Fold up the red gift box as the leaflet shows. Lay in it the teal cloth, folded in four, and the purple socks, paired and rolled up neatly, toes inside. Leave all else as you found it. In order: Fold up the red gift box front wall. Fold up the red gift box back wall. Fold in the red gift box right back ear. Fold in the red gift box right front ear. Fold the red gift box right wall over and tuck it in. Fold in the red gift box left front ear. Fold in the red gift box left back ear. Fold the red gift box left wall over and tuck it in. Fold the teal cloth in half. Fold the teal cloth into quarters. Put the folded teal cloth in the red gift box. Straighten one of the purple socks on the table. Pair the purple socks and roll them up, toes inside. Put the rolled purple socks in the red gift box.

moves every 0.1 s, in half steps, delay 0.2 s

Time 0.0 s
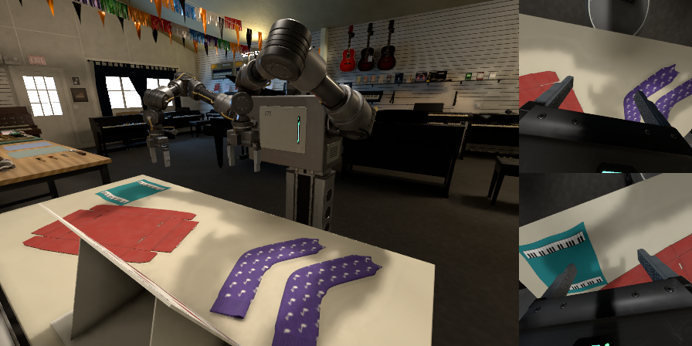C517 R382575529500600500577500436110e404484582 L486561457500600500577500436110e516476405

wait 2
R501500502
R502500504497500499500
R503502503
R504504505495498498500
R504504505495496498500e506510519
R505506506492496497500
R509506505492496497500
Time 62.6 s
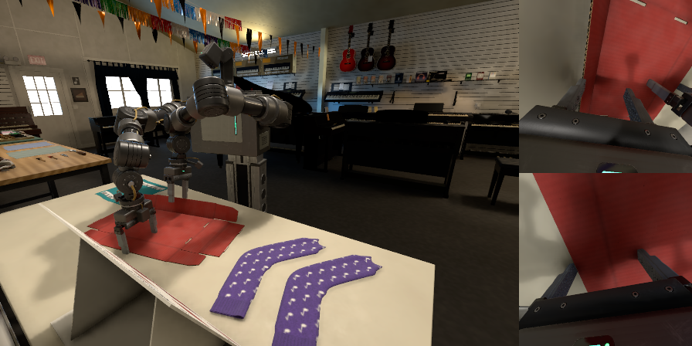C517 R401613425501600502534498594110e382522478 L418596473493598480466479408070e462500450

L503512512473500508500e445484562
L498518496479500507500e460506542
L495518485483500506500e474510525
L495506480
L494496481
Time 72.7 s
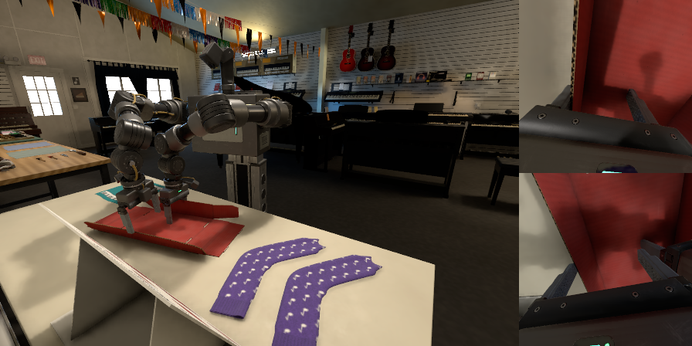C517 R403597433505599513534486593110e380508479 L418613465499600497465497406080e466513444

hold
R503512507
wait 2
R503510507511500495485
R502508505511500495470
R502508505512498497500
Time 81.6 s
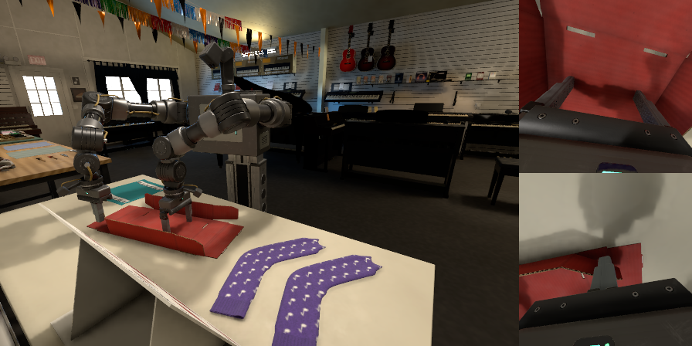C517 R356605449499600499406500535000e338508501 L426613444500600500465500406108e478512437

R546502505
R549504496
R545504488
R540504482
R538504476
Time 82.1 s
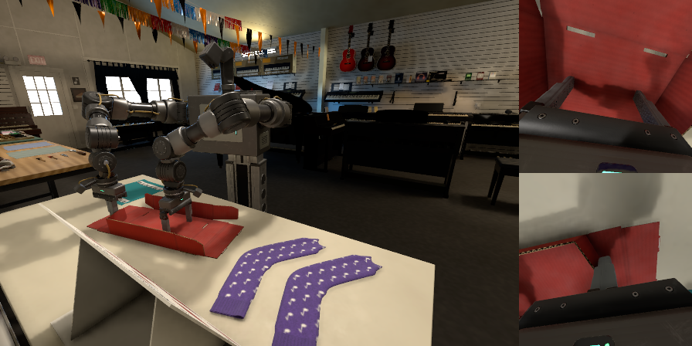C517 R367605452499600500406500535000e341508498 L426613444500600500465500406108e478512437

R538504472
R533504467
R528502465
R523502463
R518502463
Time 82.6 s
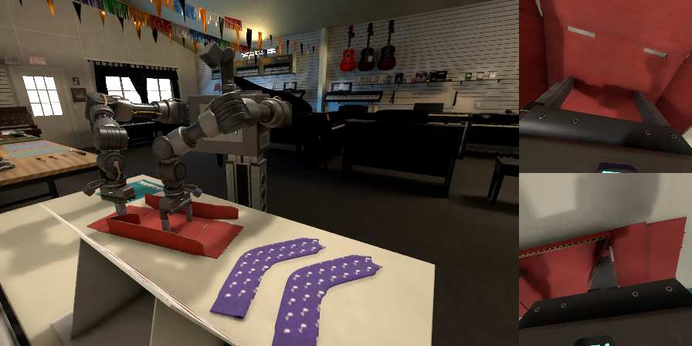C517 R376605446500600500406500535000e349509492 L426613444500600500465500406108e478512437

R511502466
R507502473
R504502480
R501502488
hold
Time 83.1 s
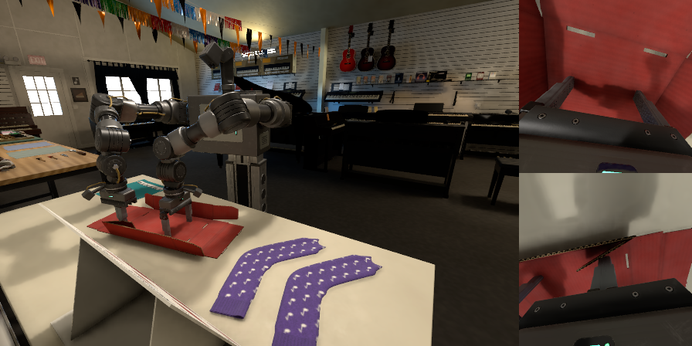C517 R380605439500600500406500535000e356510488 L426613444500600500465500406108e478512437

hold
R498504496
hold
R497502499
R495502513
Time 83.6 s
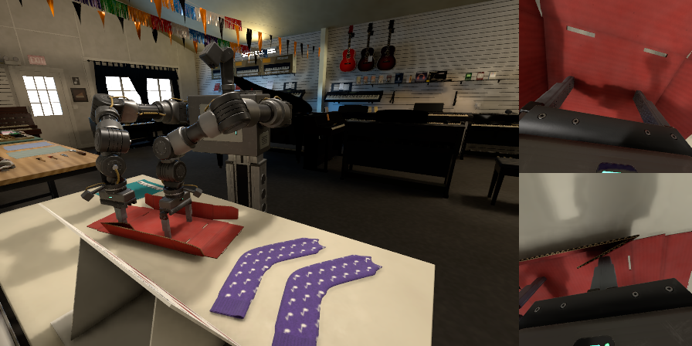C517 R380605438500600500406500535000e356511488 L426613444500600500465500406108e478512437

R486500528e474490516
R469498543e456486529
R452492550e442480542
R443486550
R443480548
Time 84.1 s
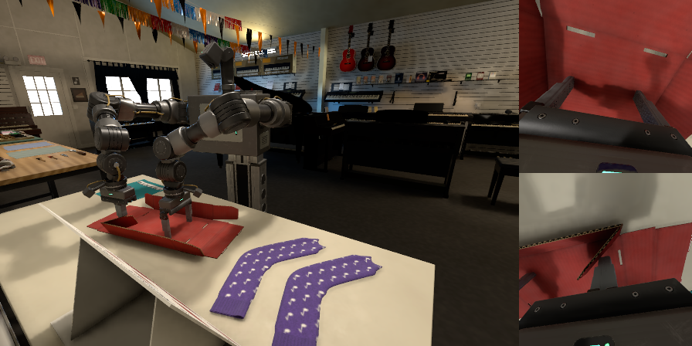C517 R375604446499600499406500535000e348508493 L426613444500600500465500406108e478512437

R450472549
R459470556
R476474564
R491482572
R508488575
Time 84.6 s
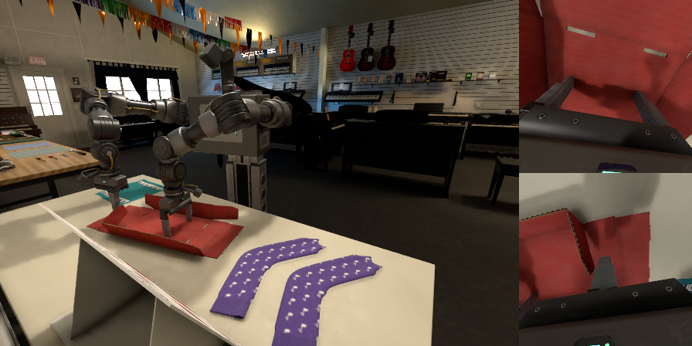C517 R364597460500600499406500535000e334502506 L426613444500600500465500406108e478512437

R518492573
R524494573e480486529
R530496570
R536500569
R539502568
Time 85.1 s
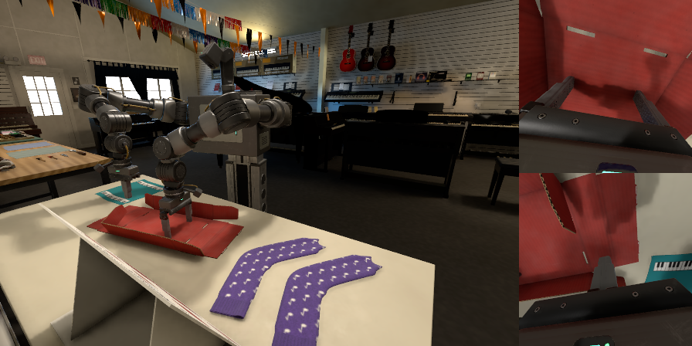C517 R369595480499600499406500535000e327499515 L426613444500600500465500406108e478512437

R540502565
R541504562
R541510562
R536520560e512508479
R522536543
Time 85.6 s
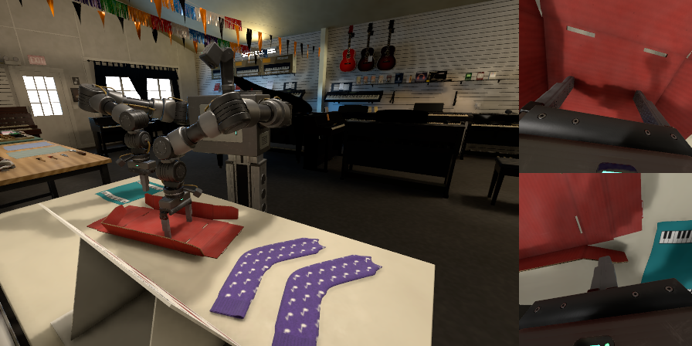C517 R379595497499600499406500535000e328500514 L426613444500600500465500406108e478512437

R508550523
R501550508
R500538500
R499522498
hold
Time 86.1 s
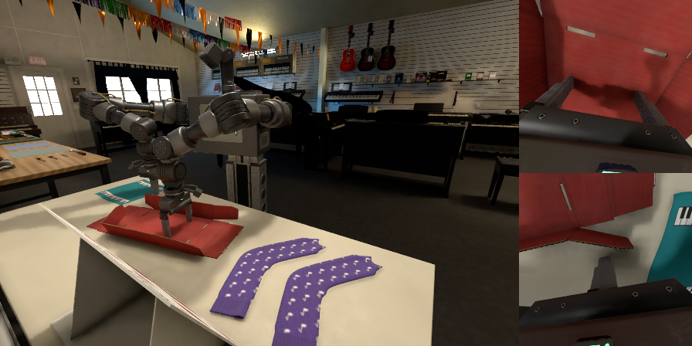C517 R382605504500600500406500535000e329509510 L426613444500600500465500406108e478512437

R498502496
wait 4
R498502496
R498502495
hold
hold
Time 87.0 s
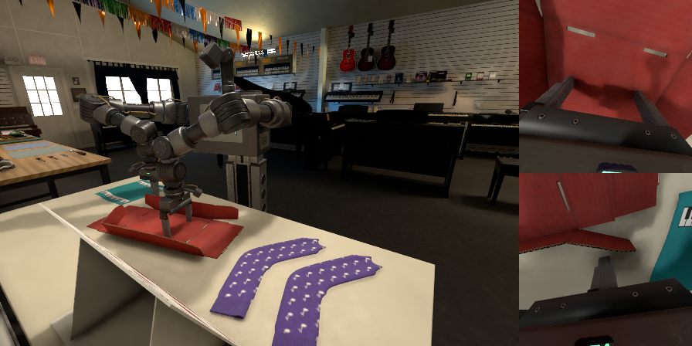C517 R382606504500600500406500535000e329510510 L426613444500600500465500406108e478512437

hold
R489500496
R480500494502500499500
R467500486
R462500475
R459500464
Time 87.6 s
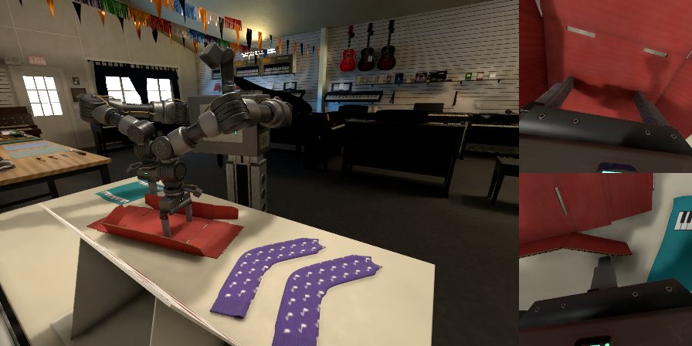C517 R379606502500600500406500535000e326509514 L426613444500600500465500406108e478512437

R461502456
R467502451e492494510
R473502451e500494500
R482502451e507496490
R488504450e510500484
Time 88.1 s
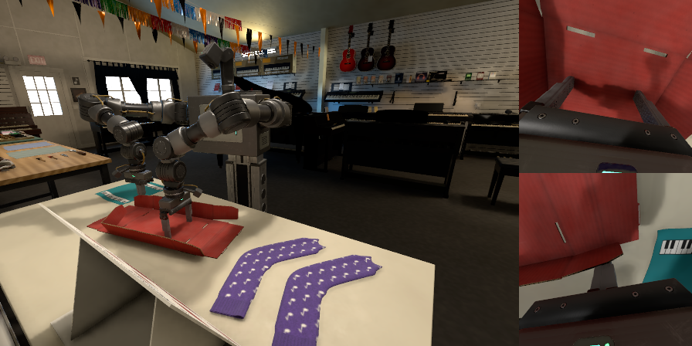C517 R370606492500600500406500535000e323508518 L426613444500600500465500406108e478512437

R498502446e514498478
R508502444e520498471
R520502447e527500463
R528502450e534500458
R537502457
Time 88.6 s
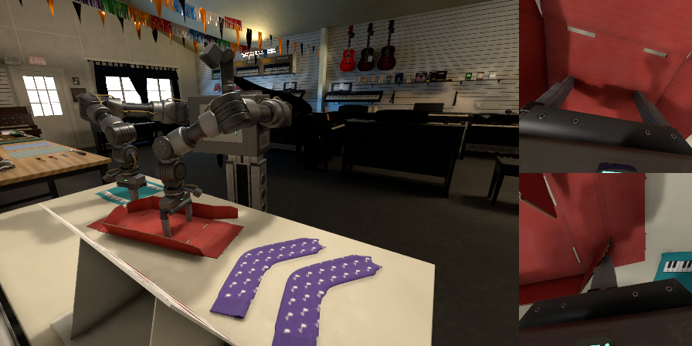C517 R370606480500600501406500535000e328508512 L426613444500600500465500406108e478512437

R543502463
R543502474
R544502480
R545502488
R546502495
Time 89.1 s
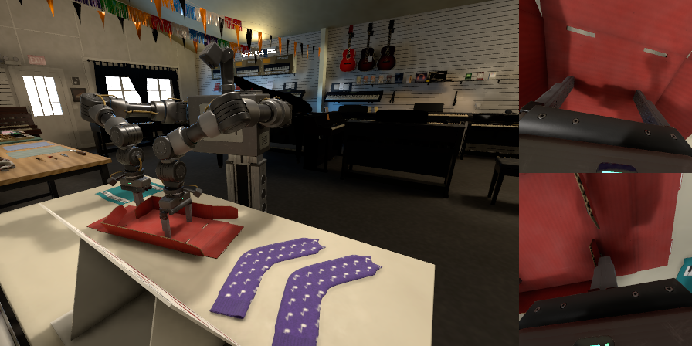C517 R381606472500600500406500535000e337509502 L426613444500600500465500406108e478512437

R543502503
R539502509
R536502512
R530502513
R523502512
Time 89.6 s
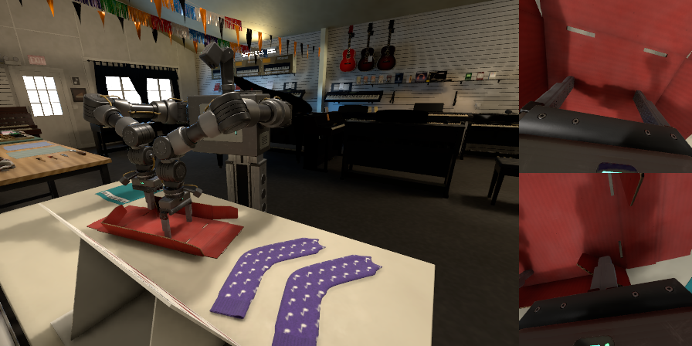C517 R392606474500600500406500535000e343510496 L426613444500600500465500406108e478512437

R515502509
hold
R502502499
hold
hold
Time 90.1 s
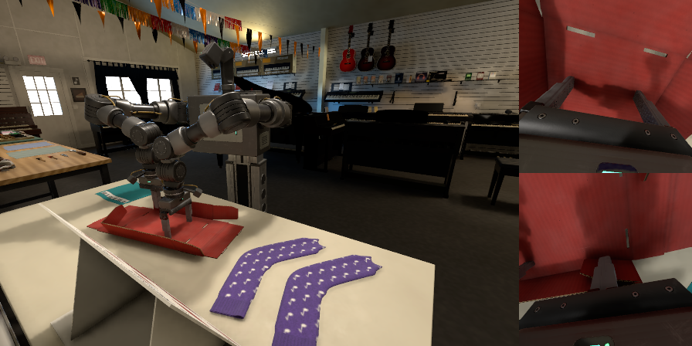C517 R395606476500600500406500535000e345510495 L426613444500600500465500406108e478512437

hold
R489502490
R475502483e483492512
R455500479499502498500e475490522
R441498481
R431494489500500500500
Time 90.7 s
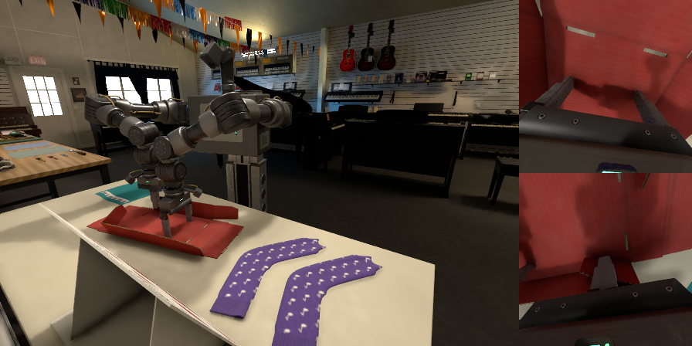C517 R393605474500600500406500535000e342509497 L426613444500600500465500406108e478512437

R433490502
R439486516
R444482526500500500514
R447486519
R445492505500500500528
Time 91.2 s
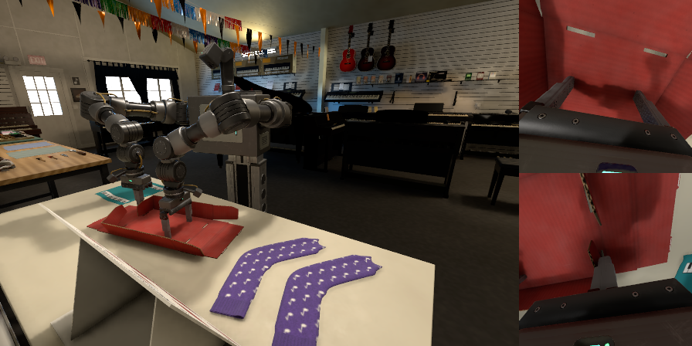C517 R377603475501600500406501535000e331506508 L426613444500600500465500406108e478512437

R444498484
R445502466501500497513
R447504456
R450504452500500500519e503496497
R453504449500500500500
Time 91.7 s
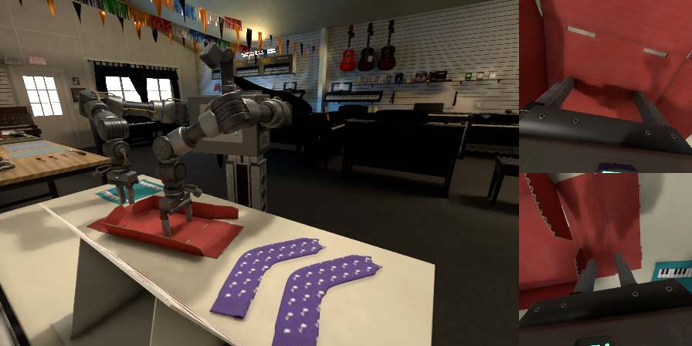C517 R363601473502600500406502535040e326506514 L426613444500600500465500406108e478512437

R456506445499500498528
R458514446
R463520447498500501527
R471526450498500501500
R481528454499500498513
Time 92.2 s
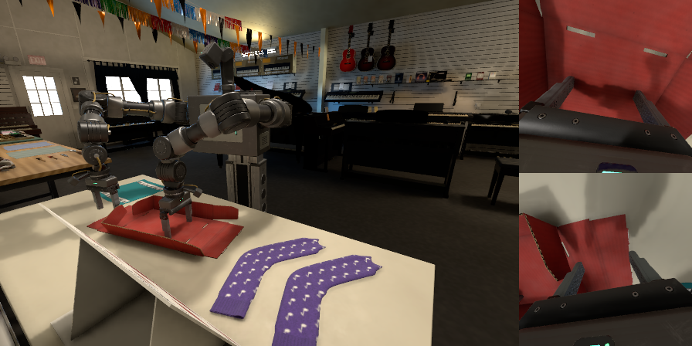C517 R352603460503600499406503535089e329507510 L426613444500600500465500406108e478512437

R488524464
R494518472
R497510484
hold
hold
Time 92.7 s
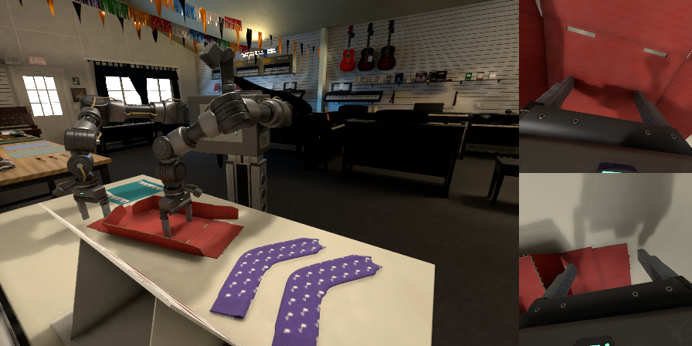C517 R348608451504600499406504535110e333512505 L426613444500600500465500406108e478512437

hold
L502510499
L502498499
L498476496
R500500500 L495454494498500501491
L490444487
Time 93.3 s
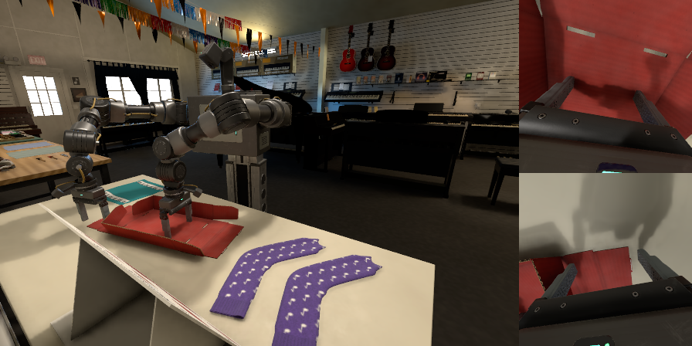C517 R348608451504600499406504535110e333512505 L426612444501600500465500406108e479511437

L486450478500500500480
L479458468
L476466461500500500484
L476472456
L477478453500500500490e476488515
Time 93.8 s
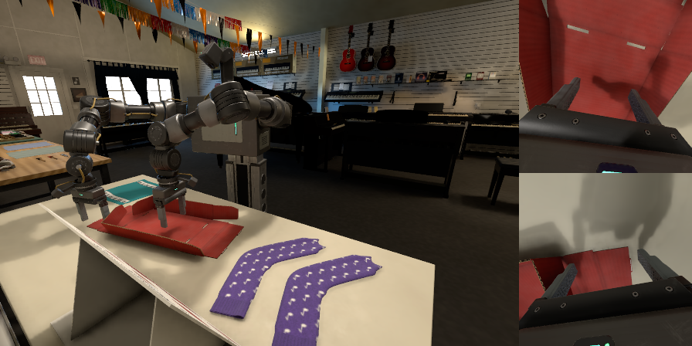C517 R348608451504600499406504535110e333512505 L423600439500600500465500406081e478504438

L474486452e471494518
L473494451500500500493
L471500451
L473504451498500501491
L476512456
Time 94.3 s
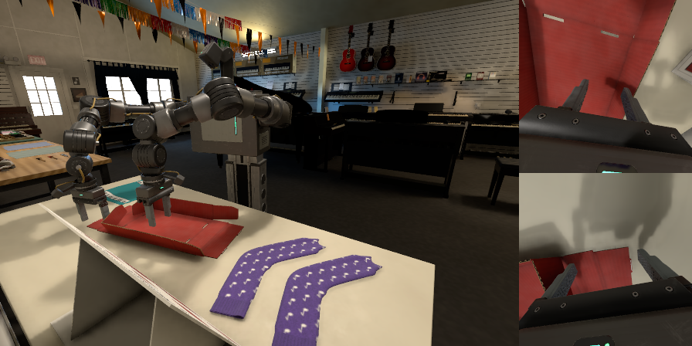C517 R348608451504600499406504535110e333511505 L416596427501600500465500406059e470503443

L481522467
L488540479
L496552491
L501554497
L500548500
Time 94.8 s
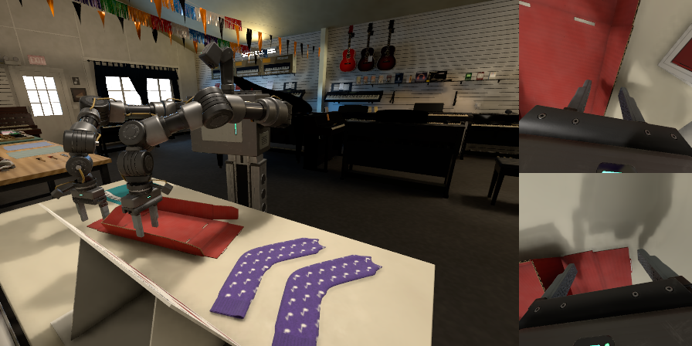C517 R348608451504600499406504535110e333511505 L411602418500600500465500406050e463512447

L500538500
L501528502500500500490
L501514502
L502506505500500500480
L503500507
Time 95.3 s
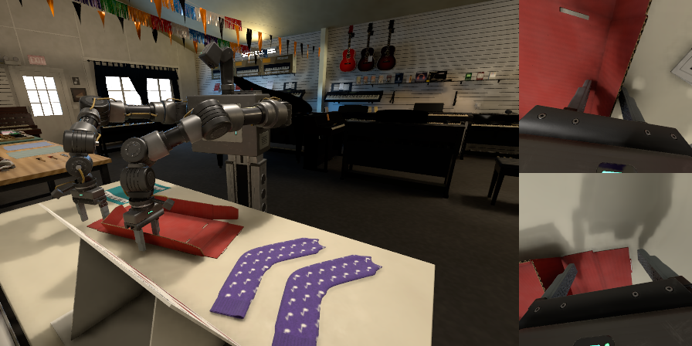C517 R348608451504600499406504535110e333512505 L411612418500600500465500406042e462518447

L503500507500500500490
L503500507
L503502507500500500490
L501500508
L502500505500500500495
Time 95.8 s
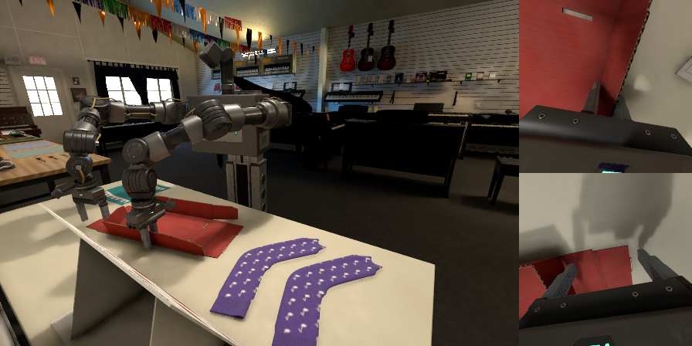C517 R348608451504600499406504535110e333512505 L412612420500600500465500406014e463518446

L503500507500500500495
L503500507
hold
hold
hold
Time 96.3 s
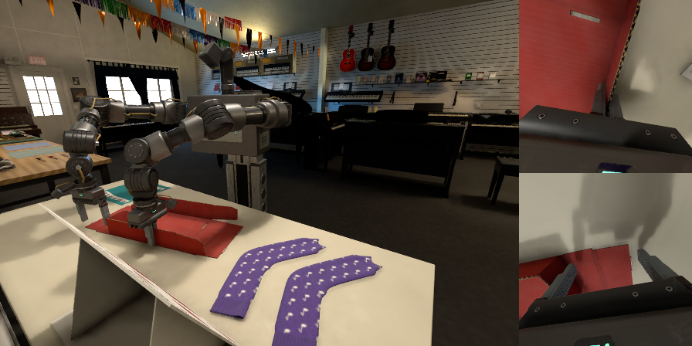C517 R348608451504600499406504535110e333512505 L413612421500600500465500406003e464517445

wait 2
R498500501500500500495 L500502500
R492500501500500500483
R487502501
R485506500500500500474 L500504500
R487512501
R489514500498500501493 L500506500
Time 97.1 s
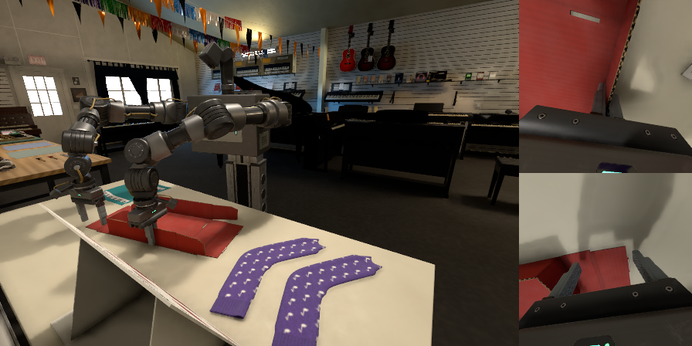C517 R346609451504600499406504535079e333512506 L413612421500600500465500406003e464517445

R494516501
R498514501
R500512500
R501508497
R501506497
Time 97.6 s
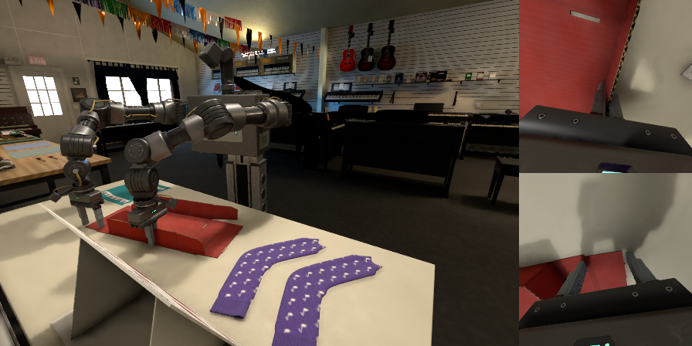C517 R344612451503600498406504535072e332514506 L413612421500600500465500406003e464517445

R502504499500500500497
R500502500500500500497
R500500500
hold
hold
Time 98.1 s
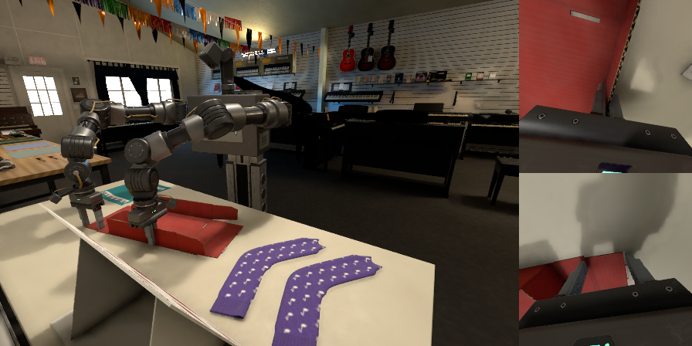C517 R345613451503600498406504535069e332515506 L413612421500600500465500406003e464517445

hold
hold
hold
R501500502
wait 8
R501502497
R502504495502498499500
R506504493
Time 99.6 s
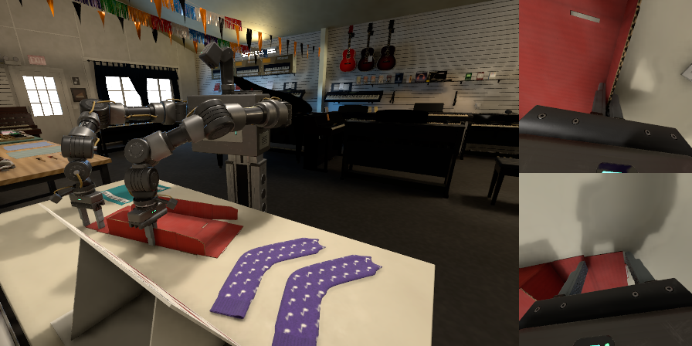C517 R345613451503600498406504535069e332515506 L413612421500600500465500406003e464517445

R509502496501500497500
R511504495
R513504494 L500506500
R517504494498500496500
R519504494
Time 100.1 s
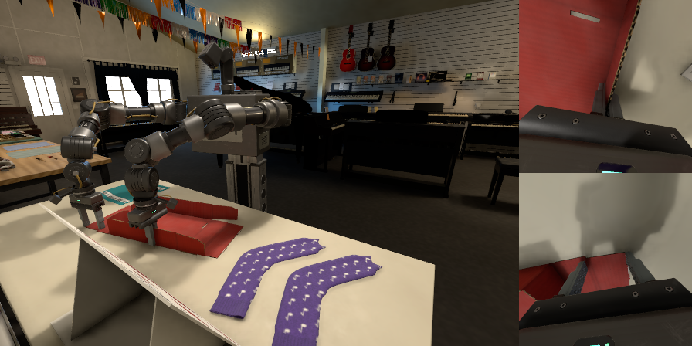C517 R345613450504600499406504535070e333515505 L413612421500600500465500406003e465517445

hold
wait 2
R513500494
R513496494498498496500
R513492494
R515488493499498498500
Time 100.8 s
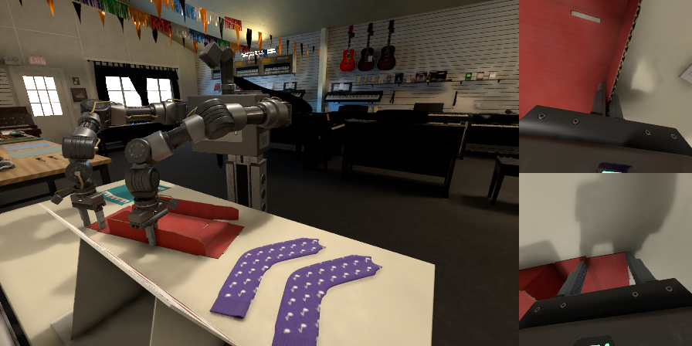C517 R346613450503600499407504535070e333515504 L413612421500600500465500406003e465517445

R515484493
R515484493
R516482493
R516482493
R518482492
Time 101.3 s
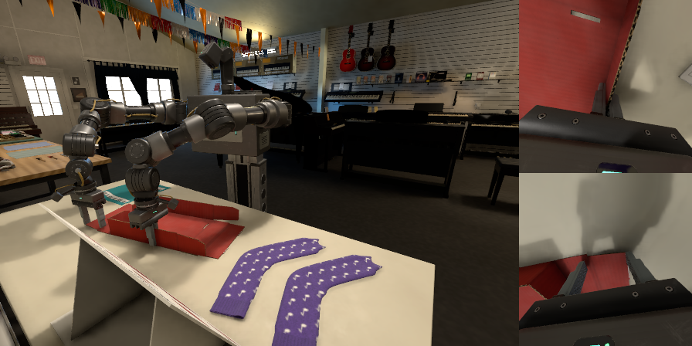C517 R347610450502600499406502535070e334513504 L414612421500600500465500406003e465517445

R520482491
R522482490
R522482490497498493500
R522482490
R522484490498498490500
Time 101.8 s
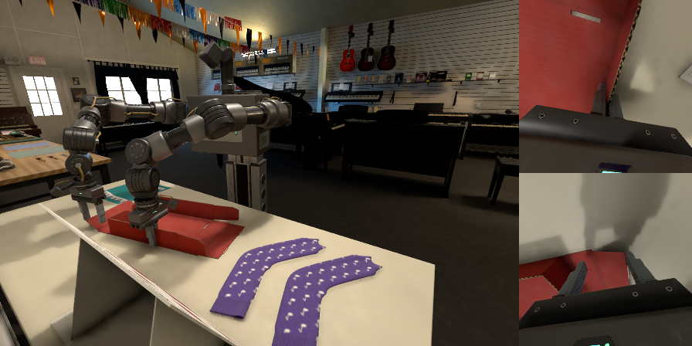C517 R348605450502600499406502535070e334510504 L414612421500600500465500406003e465517445

R522486490497500488500
R522486490494500487500
R522486490493498485500
R520488491494498483500e487496515
R520490491494500481500
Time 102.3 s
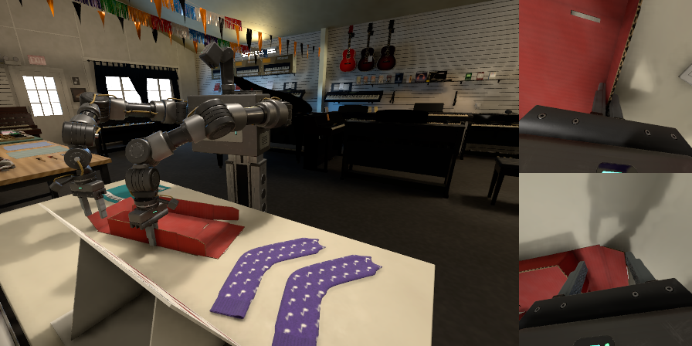C517 R352600448508600497407508535070e333508506 L414612421500600500465500406003e465517445

R518490492494500481500
hold
R506502495
hold
hold
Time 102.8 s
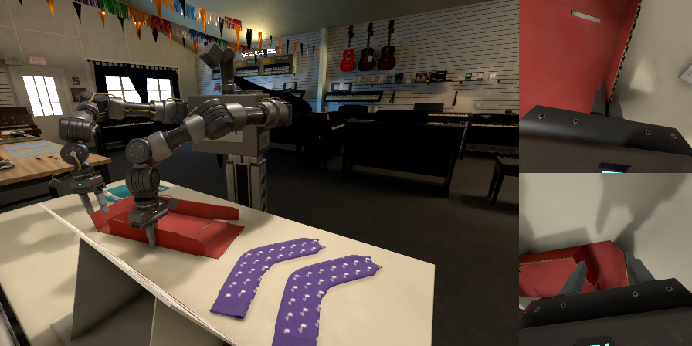C517 R355597447518598494408519534069e331507508 L414612421500600500465500406003e465517445

L494506505500500500500
hold
hold
R509500496498498495500
R516496493497498493500
R522496490
